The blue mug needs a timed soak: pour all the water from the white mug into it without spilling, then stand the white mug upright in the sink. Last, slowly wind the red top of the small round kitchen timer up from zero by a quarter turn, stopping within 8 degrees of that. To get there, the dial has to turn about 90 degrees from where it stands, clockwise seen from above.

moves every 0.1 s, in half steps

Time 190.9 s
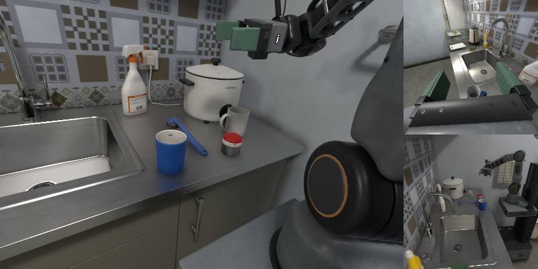C527 R509501364403509478477488597094e556460299

hold
R503504505499502498500
R508510511498504494500
R515522524499508488500
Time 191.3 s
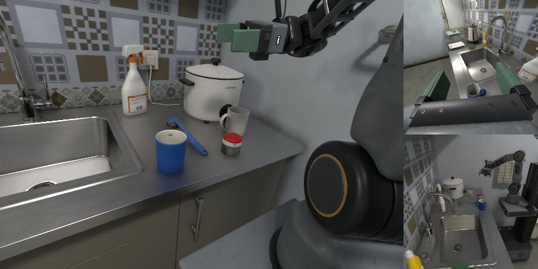C527 R511502365403511480479489597094e556460299

R523536535497512482500
R532548548495514476500
R539556558495518472500
R543562563493520470500
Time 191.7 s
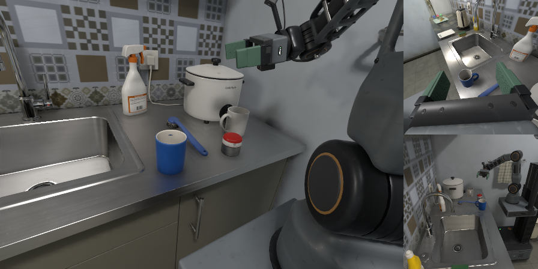C527 R518513376405528491489496599094e557460305

R543562560495520469500
R541562561495520469500
R543560563494520467500
R544562562494522467500
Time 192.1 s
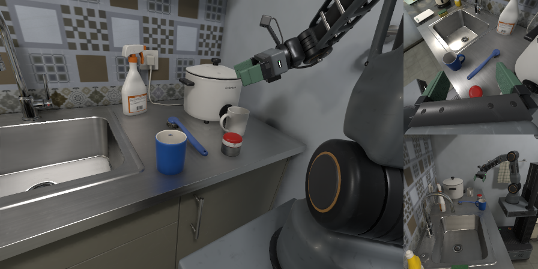C527 R527526390413549502503501600094e559462314

R546560561495522469500
R546560561495520469500
R544562562494520467500
R544562562494520467500
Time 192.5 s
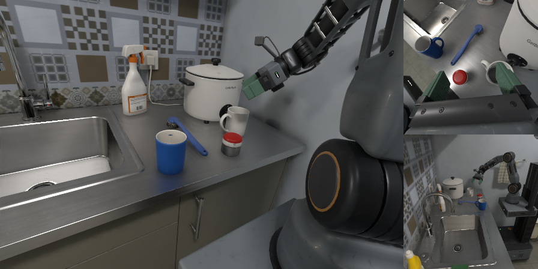C527 R536539403428568512518503598094e561465323

R546560561495520469500
R544556557495520472500
R538548549496518474500
R528536536498514480500
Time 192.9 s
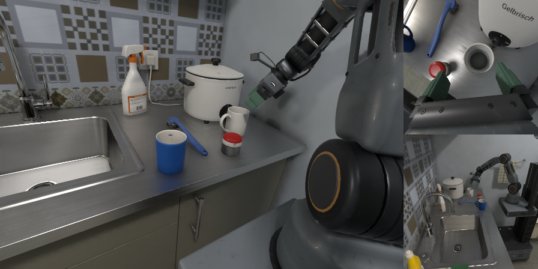C527 R545550415445581517531501595094e562469332

R517524524498508487500
R509512513499504491500
hold
R500500500
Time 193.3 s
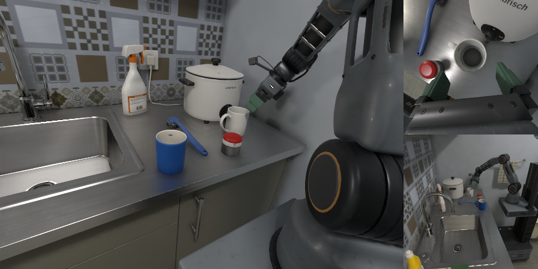C527 R547553417449584518534500594094e562470335

hold
hold
R496504501
R492510503500502500500
R485520506
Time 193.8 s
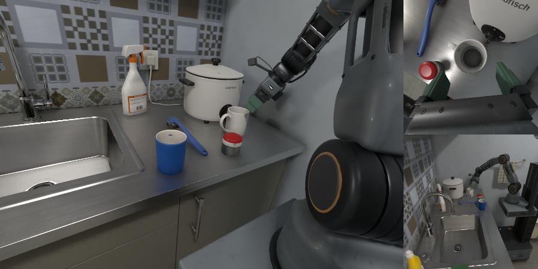C527 R546554417449584519534500594094e562470335

R479530508500502500500
R474540511500502500500
R469546512
R471544511501502502500
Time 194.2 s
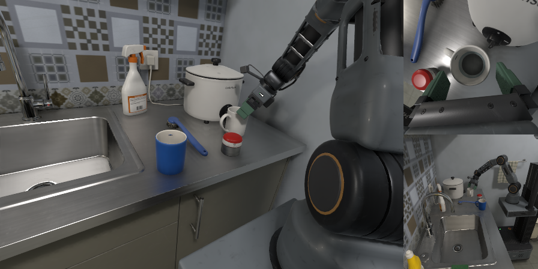C527 R541560419450584519536500593094e560473340

R475540510
R483530507
R489520505
R492508503
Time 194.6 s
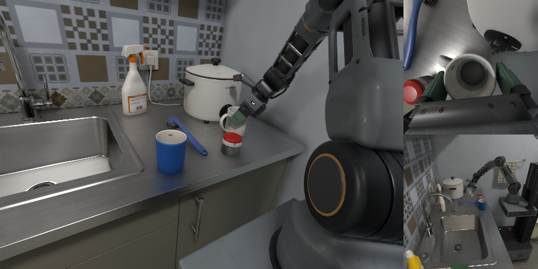C527 R537569421450584520536500593094e559476344

hold
R500500500
hold
R502500499500500500460
R500500500500500500460
R500500500500500500460
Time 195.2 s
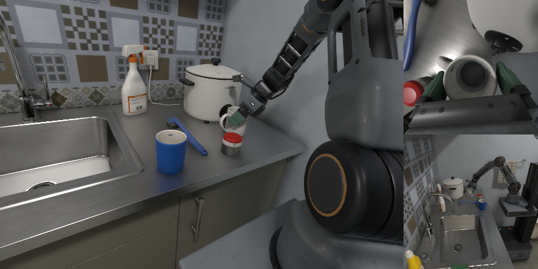C527 R536569421449584520536500593094e559476344

hold
hold
R500500500500500500460
R500500500500500500460
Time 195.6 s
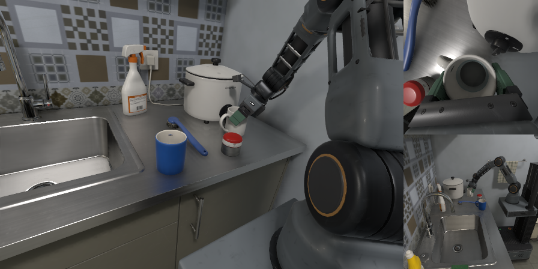C527 R536569421449584520536500593078e559476344

R500500500500500500490
R500500500500500500490
R500496500500500500490
R500490500
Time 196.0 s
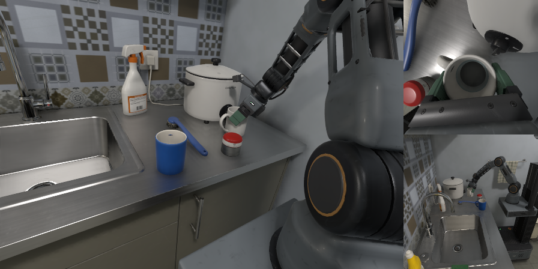C527 R536569421449584520536500593078e559476344

R500480500
R499468498499498498500
R494460492499496498500
R490450483499492496500
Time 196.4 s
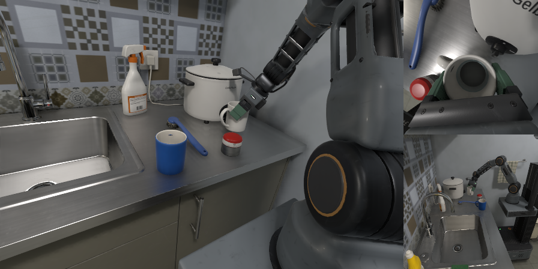C527 R535562420450585518534500594078e558474341

R485446472498488494500
R476446463499482491500
R468450452497476490500
R462452444498472487500
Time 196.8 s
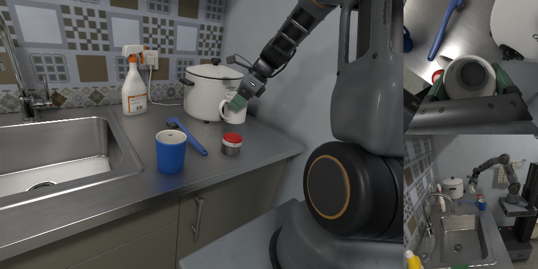C527 R530552411454588510520499598078e556469333

R459458439497470485500
R456464435497468482500
R458474434498468484500
R457480433498468484500
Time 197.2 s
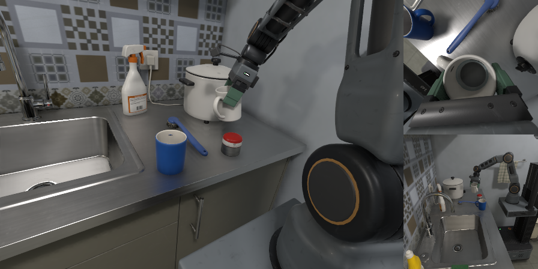C527 R521545397465594500497499600078e552464323

R455488434500468483500
R455494437503466483500
R456502435504466485500
R457508437504468485500
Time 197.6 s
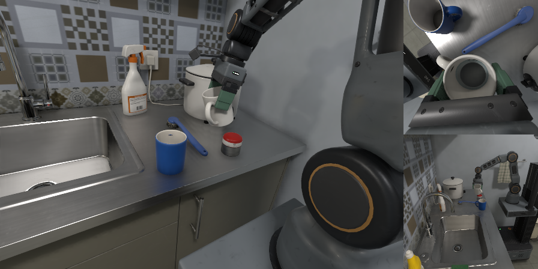C527 R512545383477597495472499596078e550462314

R459512439504470485500
R462514444502472486500
R467514454502476489500
R473512463503480490500
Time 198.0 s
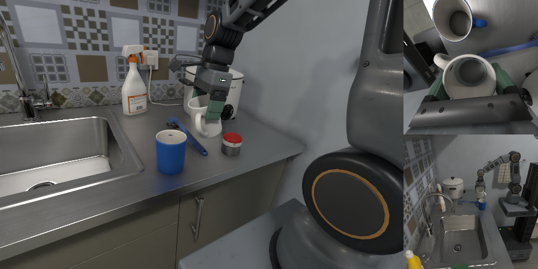C527 R504549372488599494454500589078e548461310

R481508474503486493500
R489504481502490496500
R493500490
R498498497500498500500
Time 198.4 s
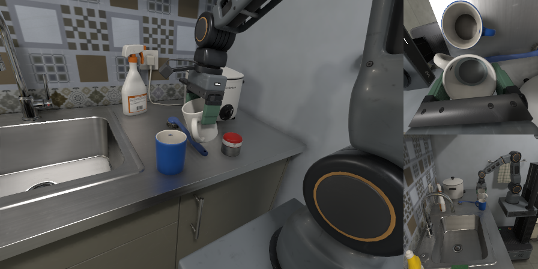C527 R502550368491599495448500586078e548461309

hold
hold
hold
R500498500502498496500
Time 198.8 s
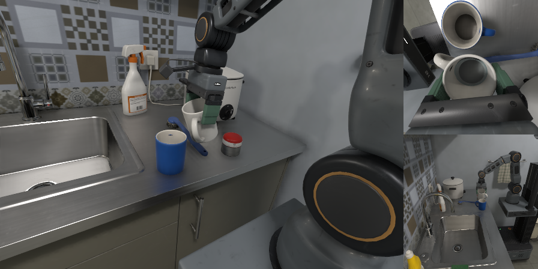C527 R502550368491599495448500585078e548461309

R497496500504496492500
R493494500509492489500
R488492501514486482500
R487492502518484477500
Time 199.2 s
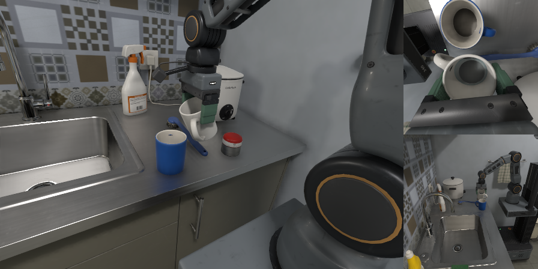C527 R500549368502600503442499581078e547461308

R486492500519482474500
R486490500519482474500
R484490499520482473500
R484490499523484474500
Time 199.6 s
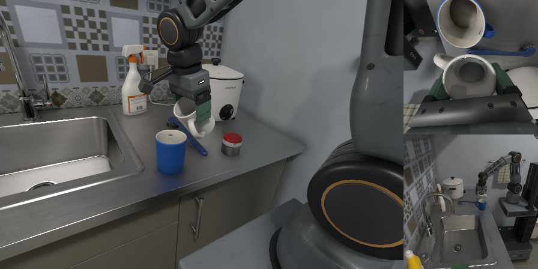C527 R497548368520596519431500572078e543462308

R484492499524486475500
R489494498526490474500
R490496497526492474500
R493498497524494475500
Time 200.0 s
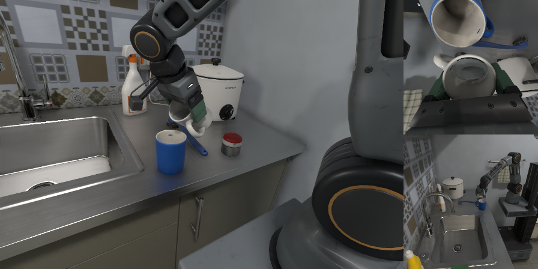C527 R495548368535585538426500567078e539463308

R496500498524496475500
R497500500524498478500
R497500500522500482500
R502500499517500486500
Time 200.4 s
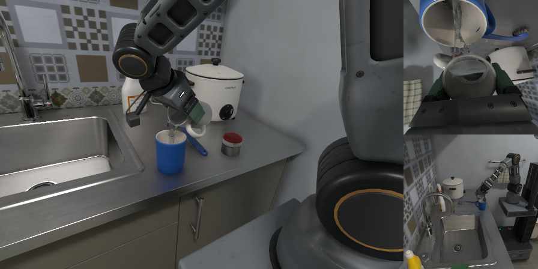C527 R494548368546572552425500566078e533464309

R502500499515500487500
R499498498513500488500
R498498497513500488500
R498498497513500488500
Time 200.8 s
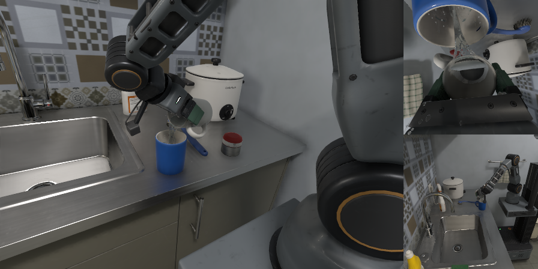C527 R494548367552562559425500566078e529466309

R498498497512500486500
R496496498512500486500
R498494497513500488500
R497494495515500487500
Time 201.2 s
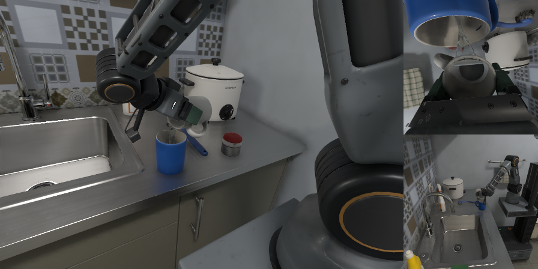C527 R494548367557551564425500566078e525467310

R497494495517500486500
R494492495518500484500
R495490493519500482500
R493490490520500480500
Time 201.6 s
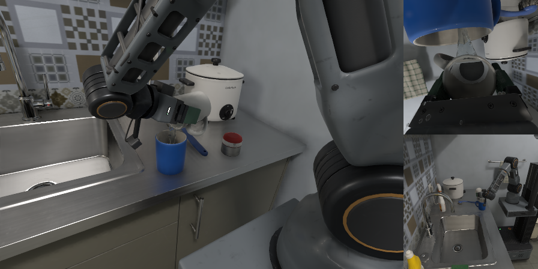C527 R493546365562535570425501566078e520470310

R491492491520500480500
R493492493520500483500
R494494492517500486500
R495494493512500489500
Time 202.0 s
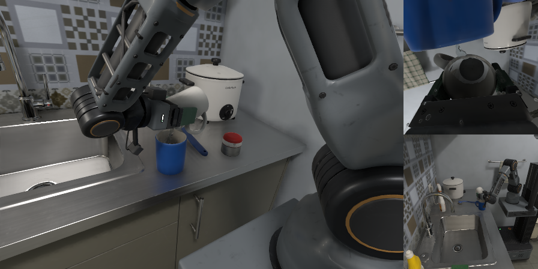C527 R491545364565518574425500566078e514474310

R498496497507500493500
R500498500504500495500
hold
hold
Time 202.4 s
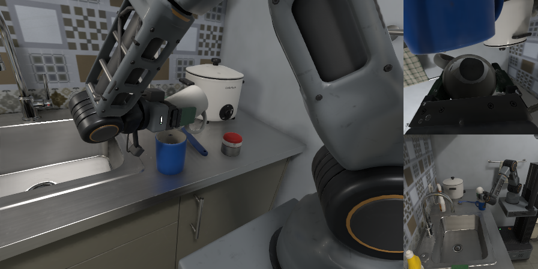C527 R491545364566514574425501566078e512475310

hold
hold
hold
hold
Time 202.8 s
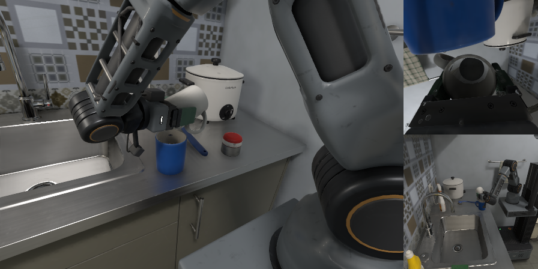C527 R491545364566514574425501566078e512475310

hold
hold
hold
hold
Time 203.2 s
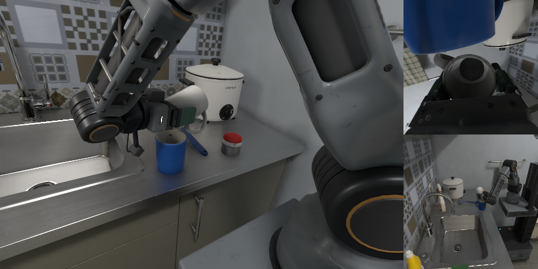C527 R491545364566514574425501566078e512475310

hold
hold
R501498502498500504500
R502496503495500506500
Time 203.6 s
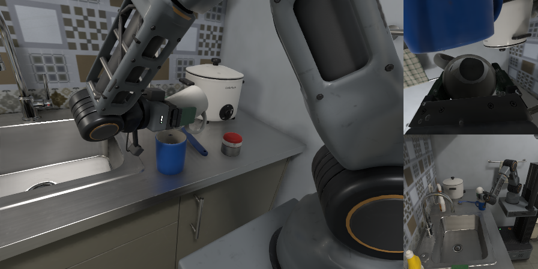C527 R491545364565517574425500566078e513474310

R506494505488500511500
R507492507482500516500
R502488506476502522500
R495484506474502526500
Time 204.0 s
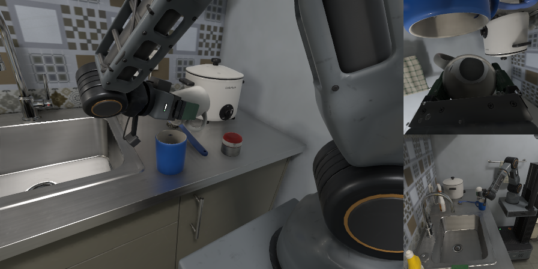C527 R491543365562536569425500567078e519470310

R482480503475502527500
R472478498475504527500
R462476495475504527500
R457476494477504529500
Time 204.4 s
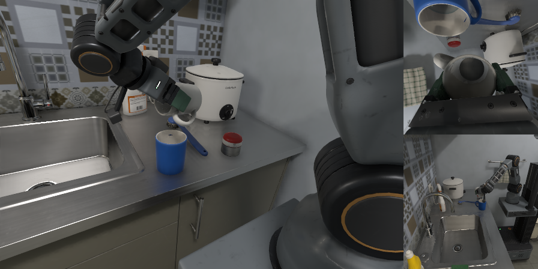C527 R485538365554561559427498569078e526467308

R452480495477504529500
R445492495477504529500
R437506494475506527500
R430514491477504529500
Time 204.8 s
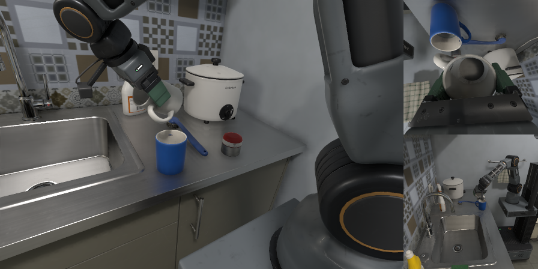C527 R472538363540581543431496572078e525467310

R427520491477504529500
R425522492477504529500
R421528493477504529500
R418532492477504529500
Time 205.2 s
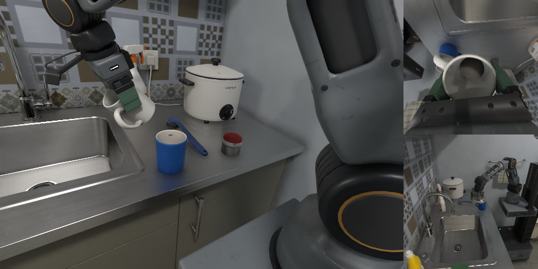C527 R455543361522594526434494575078e519471314

R414538490477506529500
R409544489475506530500
R406548489475504530500
R406552489477504529500
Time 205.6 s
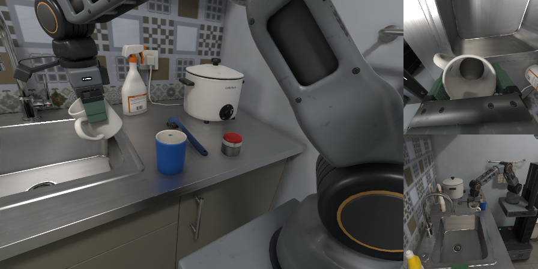C527 R435552358502600508439495579078e510479319

R407556490475504527500
R411558490475504527500
R428564492479504525500
R445572492482504523500
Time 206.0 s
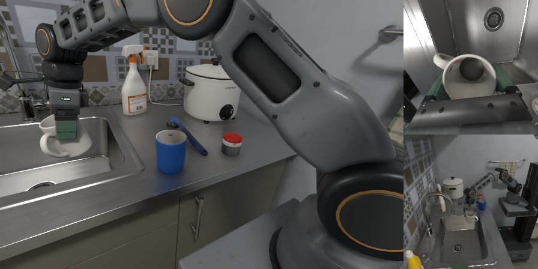C527 R418565356483598491442497581078e500491325

R461582494487504519500
R474588494487502517500
R482592496486502515500
R485590496488502514500
